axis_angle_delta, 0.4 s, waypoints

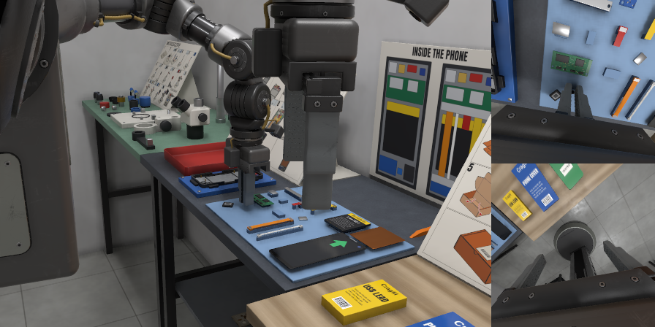R 319 -161 1061, 0 0 -100, -31 -95 0, 110. L 471 379 810, 0 0 -100, 12 -99 0, 8. Base. Camera 135 -508 1188, 34 89 -30, 94 -35 1

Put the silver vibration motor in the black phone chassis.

right position: 0.0 0.0 0.0
left position: -3.1 10.8 2.3; rotation: 0.12 -0.99 -0.03 9.9; gripper: 0.9
base: 0.0 0.0 0.0
